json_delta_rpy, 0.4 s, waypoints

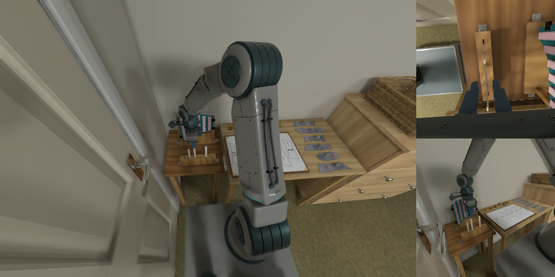R 479 182 151, 0 0 -100, 100 0 0, 22. Camera 0 144 783, 63 -5 -78, -8 -100 0

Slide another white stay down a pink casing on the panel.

{"arm": {"position": {"x": 0.0, "y": 0.1, "z": -13.1}, "rotation": {"roll": 0.0, "pitch": -0.1, "yaw": 0.0}}}
